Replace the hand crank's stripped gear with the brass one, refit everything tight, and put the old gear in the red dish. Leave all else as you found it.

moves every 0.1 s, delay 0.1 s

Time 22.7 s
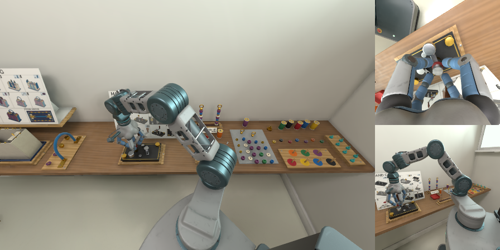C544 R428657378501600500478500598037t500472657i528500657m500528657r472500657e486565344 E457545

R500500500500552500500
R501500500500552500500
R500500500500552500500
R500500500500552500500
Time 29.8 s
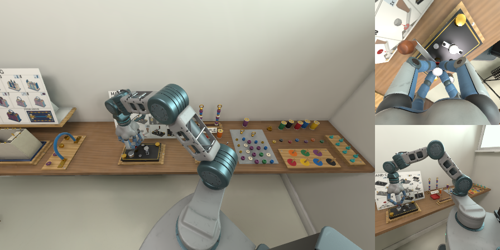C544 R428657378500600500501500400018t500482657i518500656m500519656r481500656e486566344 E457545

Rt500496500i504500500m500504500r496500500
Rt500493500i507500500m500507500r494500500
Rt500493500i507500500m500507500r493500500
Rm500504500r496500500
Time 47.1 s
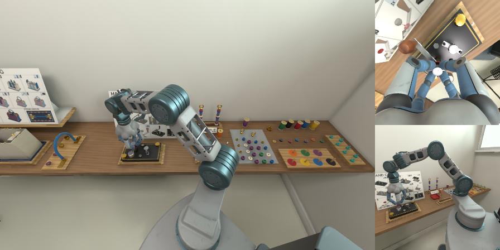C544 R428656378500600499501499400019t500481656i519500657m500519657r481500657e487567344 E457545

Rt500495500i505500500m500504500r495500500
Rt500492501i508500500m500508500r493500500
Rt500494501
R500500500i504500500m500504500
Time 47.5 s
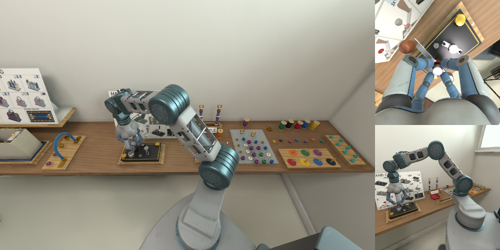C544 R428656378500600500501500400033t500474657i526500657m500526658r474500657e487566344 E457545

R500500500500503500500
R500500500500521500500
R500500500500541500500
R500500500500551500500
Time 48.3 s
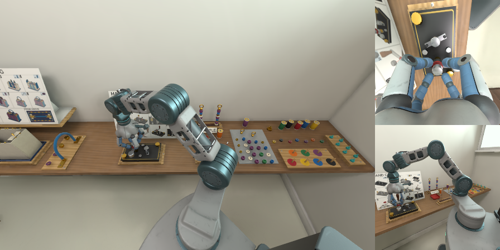C544 R428656378500600500417500444037t500472657i528500657m500528658r472500657e487566344 E457545

R500500500500552500500
R500500500499553500500
R500499500499553500500e501501501
R500500500500552500500
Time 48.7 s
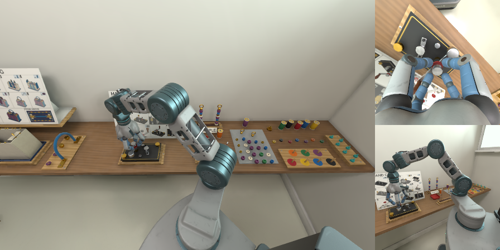C544 R428656378500600500400500509037t500472657i528500657m500528658r472500657e486565344 E457545

R500500500500552500500
R500500500500552500500
R500500501500552500500e501502500
R500500500500552500500
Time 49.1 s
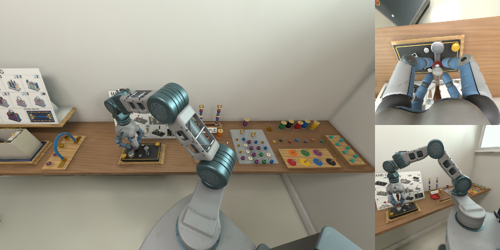C544 R428656378500600500443500582037t500472657i528500657m500528658r472500657e486565344 E457545

R500500500500552500500
R500500500500552500500
R500500500500553501500
R500499500500553501500e502501500
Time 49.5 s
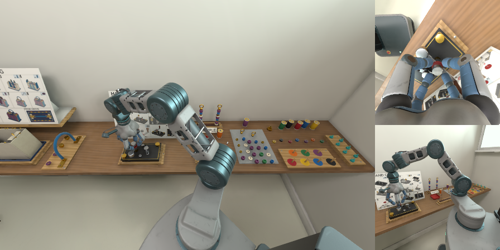C544 R428656378500600500517500599037t500472657i528500657m500528658r472500657e486565344 E457545

R500500500500552500500
R500500500500552500500
R500500500500552500500
R500500500500552500500
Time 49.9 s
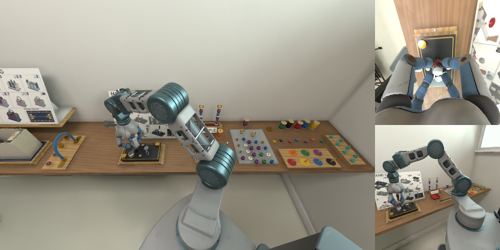C544 R428656378500600500581500558037t500472657i528500657m500528658r472500657e486565344 E457545

R500500500500552500500e500500500
R500500500500552500500
R501500500500549500500
R500500500500531500500
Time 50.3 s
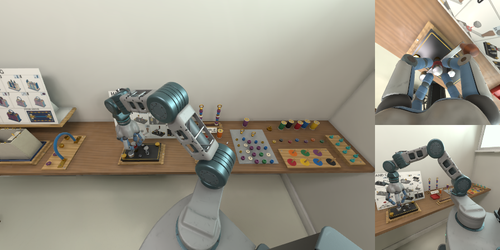C544 R428656378500600500599500485037t500472657i528500657m500528658r472500657e486565344 E457545

hold
R500500500500502500500
hold
hold
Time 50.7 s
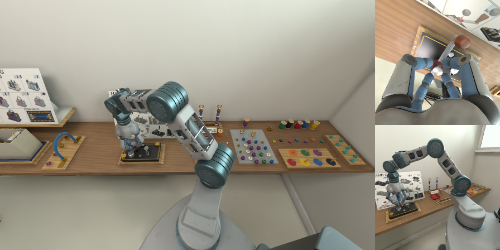C544 R428656378500600500594500467037t500472657i528500657m500528658r472500657e486564344 E457545

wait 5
Rt500505500i495500500m500495500r505500500
hold
Rt500505500i495500500m500495500r505500500
Rt500505500i495500500m500495500r505500500
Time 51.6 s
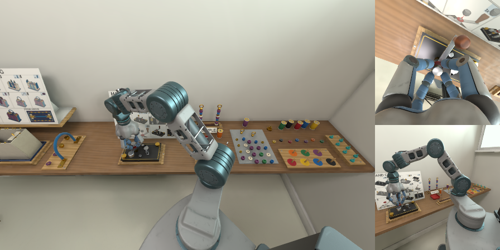C544 R428656378500600500594500467030t500476657i525500657m500525658r475500657e486564344 E457545

Rt500505500i495500500m500495500r505500500
Rt500505500i495500500m500494500r505500500
Rt500504498i494500497m500493497r506500497
R500501500t500513493i480500489m500479488r520500489
Rt500521487i469500479m500467478r532500479
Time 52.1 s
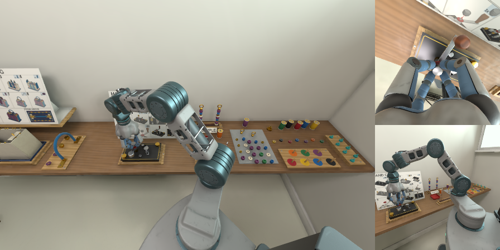C544 R428656378500600500594500467022t500480658i521500658m500521659r479500658e486564344 E457545

Rt500523486i466500477m500465476r534500477
R500500500500488500500
R500499500500467500500e503504499
R500499500500452500500
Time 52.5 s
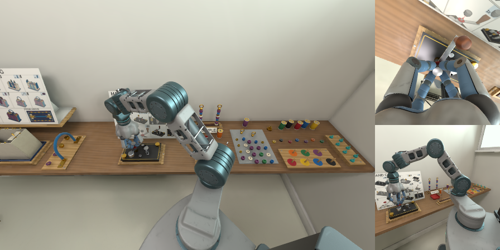C544 R428657378500600500595500469018t500482656i518500656m500519657r481500657e485564344 E457545

R500499500500448500500
R500499500500448500500
R500499500500447501500
R500499500500447501500
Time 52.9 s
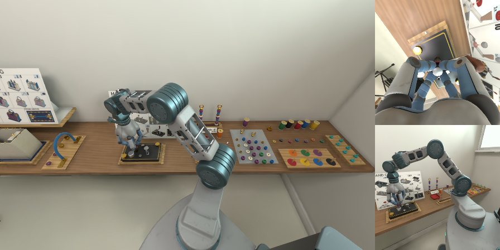C544 R428656378501600500590499545018t500482656i518500656m500519657r481500657e486565344 E457545

R500499500500448500500e501503500
R500499500500448500500
R500499500500447500500
R500499500500447500500
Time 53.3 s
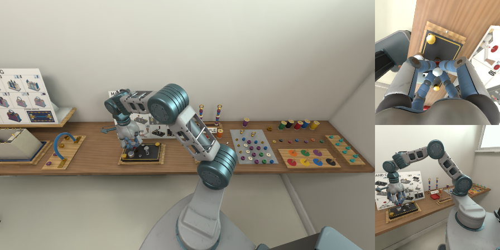C544 R428657378500600500541500591018t500482656i518500656m500519657r481500657e486566344 E457545

R500499501500447500500
R500499501500447500500
R500499501500448500500e502504500
R500499501500448500500
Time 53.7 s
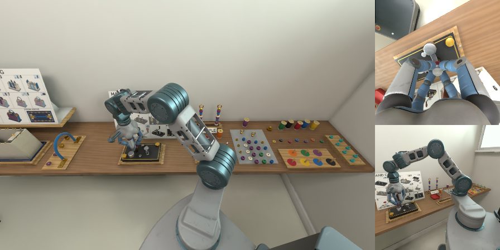C544 R428657378500600500455500590018t500482656i518500656m500519657r481500657e486565344 E457545

R500499500500447500500
R500499500500447499500
R500499500500448500500
R500499500500448500500
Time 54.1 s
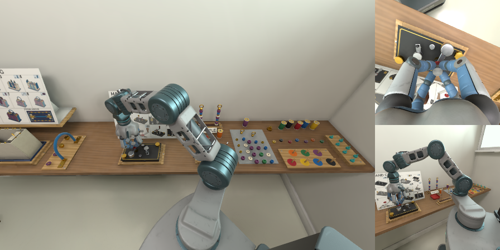C544 R428656378500600500405500532018t500482656i518500656m500519657r481500657e486566344 E457545

R500499500500447500500e500502500
R499499500500447500500
R499499500501447500500
R499499500501447500500
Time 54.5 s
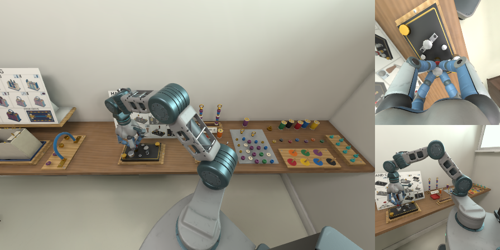C544 R428656378500600499410499457018t500482656i518500656m500519657r481500656e486566344 E457545

R499499500500448500500
R500499500500448500500e501502500
R500499500501447500500
R500499500501447500500
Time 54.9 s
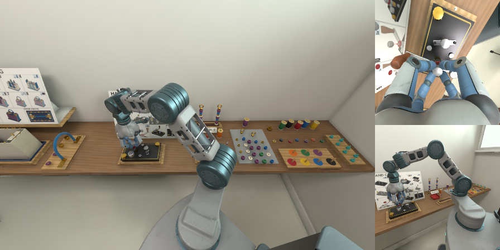C544 R428656378500600499467499406018t500482656i519500656m500519657r481500656e487566344 E457545

R500499500500447500500
R500499500500448500500e501503500
R500499500500448500500
R500499499500459500500
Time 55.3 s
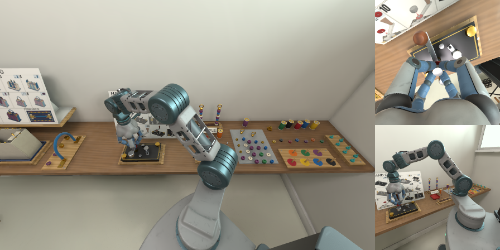C544 R428656378500600500543500410017t500482656i518500656m500519657r482500656e487566344 E457545

R500500500500480500500
R500500500
Rt500520488i468500478m500465476
R500500500500500500500
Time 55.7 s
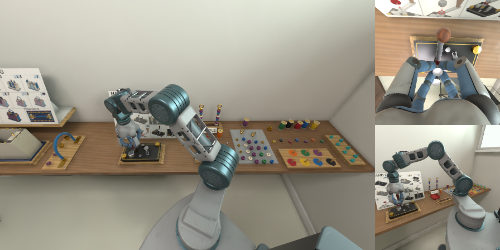C544 R428656378500600500573500431017t500482656i518500656m500519657r482500656e486566344 E457545

hold
hold
R502492499500502500500
R505485498500505500500
R515487495500514500500
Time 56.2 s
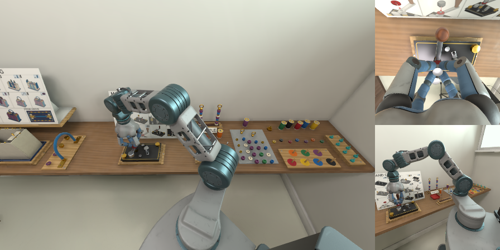C544 R429654378500600500572500430017t500482656i518500656m500519657r482500656e487566343 E457545

R527493492500525500500
R539500488500537500500
R547505485500545500500
R551510484500548500500e537490481
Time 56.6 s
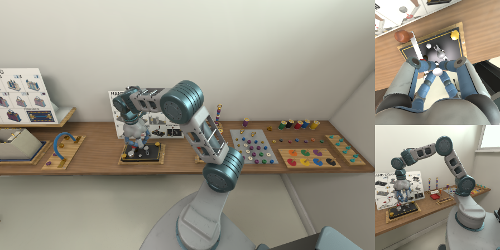C544 R441652374500600500536500407017t500482656i518500656m500519657r482500656e496561339 E457545

R551514485499548500500e535494482
R550519485499547500500
R547524486499545500500
R540530487499539499500
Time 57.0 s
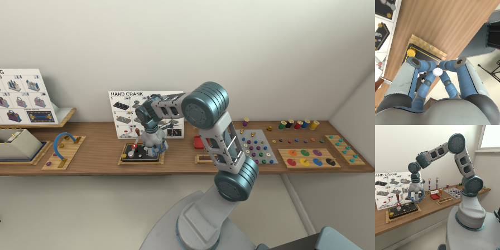C544 R463659367499600500467500406017t500482656i518500656m500519657r482500656e511557331 E457545

R533534489500532499500
R522534493500522500500
R513530496500512500500
R505522499500505500500
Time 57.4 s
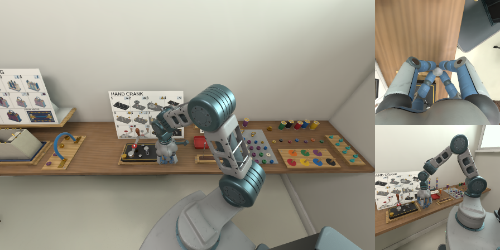C544 R475674363500600500431500427017t500482656i518500656m500519657r482500656e515558329 E457545

R502515500
R500507500
hold
hold
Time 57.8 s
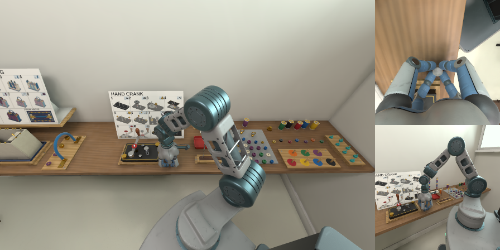C544 R476679363500600500429500429017t500482656i518500656m500519657r482500656e513560332 E457545

hold
R500500500t500510495i483500491m500481490r518500491
Rt500499500i501500500m500499500r501500500
Rt500498500i502500500m500502500r498500500
Rt500497500i504500500m500504500r496500500
Rt500491500i509500500m500510499r490500499
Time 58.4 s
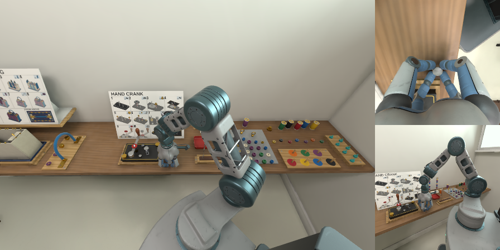C544 R476679363500600500430500429022t500480656i521500657m500521658r480500657e513560332 E457545

Rt500489500i510500500m500510499r490500500
Rt500493501i507500501m500507500
Rt500497501r497500501
hold
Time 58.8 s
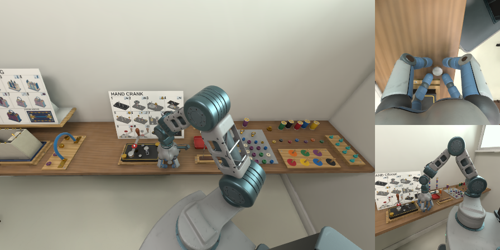C544 R476679363500600500430500429041t500470657i530500657m500530657r470500657e513560332 E457545

hold
R500489500
R500478500
R497469501e513491488
R492464503e511493489
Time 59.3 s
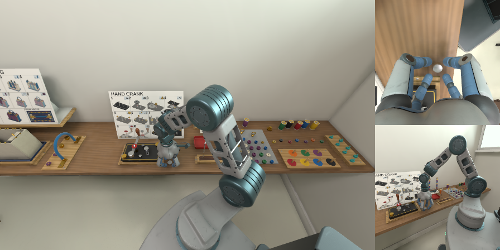C544 R476674363500600500430500429043t500469657i531500658m500531657r469500658e515558330 E457545

R483463505499501500500
R473466508
R464471511500502499500
R457476513500503499500
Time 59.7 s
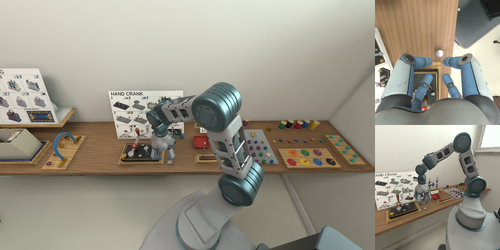C544 R471661365499600500429500430043t500469657i531500658m500531657r469500658e517555328 E457545

R453481514
R451486515500502500500
R451490515500503500500
R453492515
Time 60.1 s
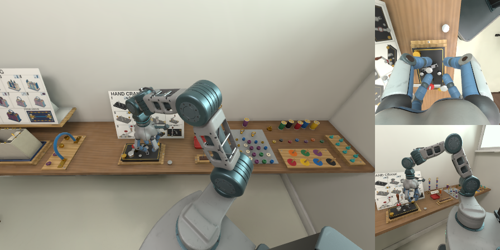C544 R450650371500600500426500432043t500469657i531500658m500531657r469500658e506558334 E457545

R459495513500502500500
R466497510e476515511
R475499507501501501500e482512507
R484499505501501501500
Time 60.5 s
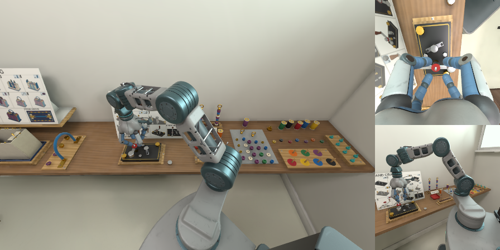C544 R433648377501600499424500435043t500469657i531500658m500531657r469500658e492563341 E457545

R491500503
hold
hold
hold
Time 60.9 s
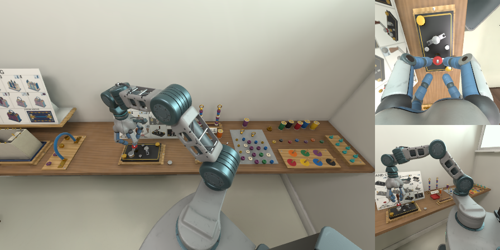C544 R428648378500600500424500435043t500469657i531500658m500531657r469500658e488566343 E457545

hold
hold
hold
R500510500
R500521500
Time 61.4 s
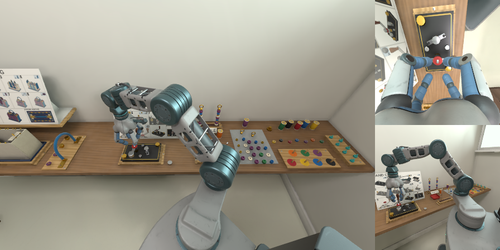C544 R428648378500600500424500435043t500469657i531500658m500531657r469500658e488565343 E457545

R500526500
R500524500
R500519499
R500513500
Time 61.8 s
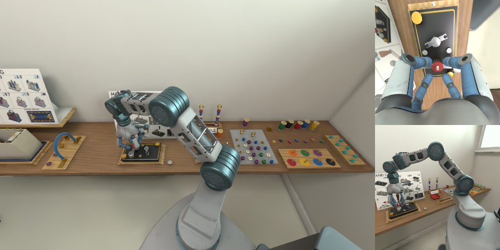C544 R428658378500600500424500435043t500469657i531500658m500531657r469500658e486568344 E457545

R500506500
R500502500
hold
hold
Rt500505500i494500500m500495500r505500500
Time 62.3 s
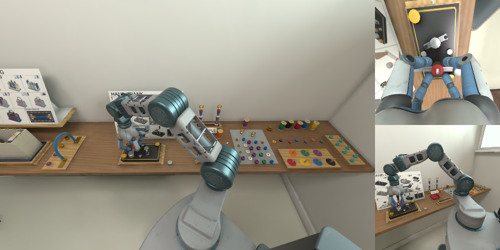C544 R428661378500600500424500435043t500469657i531500658m500531657r469500658e486569344 E457545

hold
Rt500505500i494500500m500495500r506500500
Rt500505500i494500500m500495500r506500500
Rt500505500i494500500m500495500r505500500
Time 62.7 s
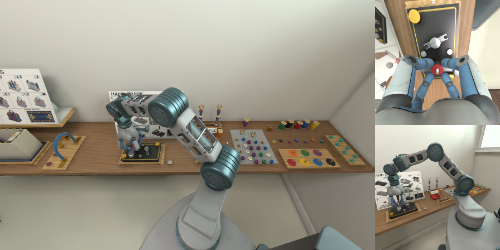C544 R428661378500600500424500435032t500475657i525500658m500526657r475500658e486569344 E457545

Rt500505500i494500500m500495500r506500500
Rt500500499i500500499m500495500r501500500
Rt500503498i494500497m500496498r505500497
Rt500508497i486500494m500490495r512500494
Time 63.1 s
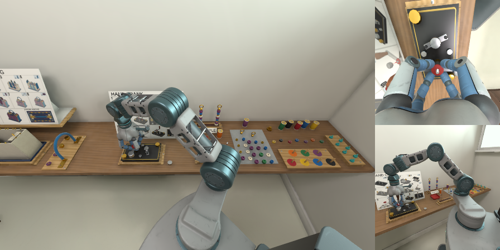C544 R428661378500600500424500435026t500478658i523500659m500523658r477500659e486569344 E457545

Rt500509496i484500493m500488493r514500493
Rm500488494r513500494
Rm500489495
hold
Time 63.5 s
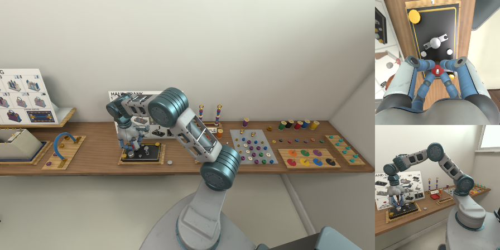C544 R428661378500600500424500435023t500479657i521500658m500521657r479500657e486569344 E457545

hold
R500490500
R500481500
R502479500
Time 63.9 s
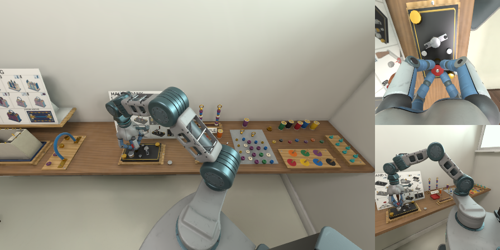C544 R428658378500600500424500435023t500479656i521500658m500521657r479500657e486569344 E457545

R505482499
R513488496
R523493492500499500500
R534497489500498500500
